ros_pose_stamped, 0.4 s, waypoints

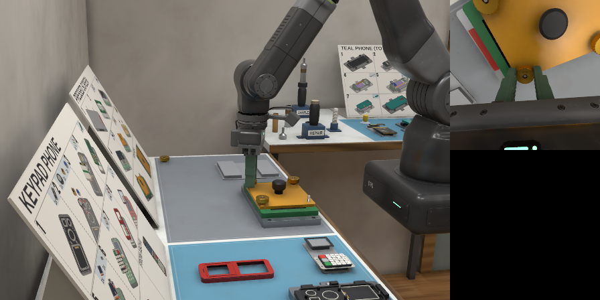R 466 -53 45, 0 0 -100, 33 95 0, 25. Base. Camera 717 1020 424, -17 -95 -27, -99 17 2
pose: {position: {x: 0.4659, y: -0.0534, z: 0.0451}, orientation: {x: -0.165, y: -0.986, z: -0.002, w: 0.001}}
gripper: {position: 0.0246}
base: {forward: 0.0000, left: 0.0000, turn_left: 0.000}

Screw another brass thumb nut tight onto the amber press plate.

pose: {position: {x: 0.4659, y: -0.0534, z: 0.0454}, orientation: {x: -0.571, y: -0.821, z: 0.001, w: 0.001}}
gripper: {position: 0.0148}
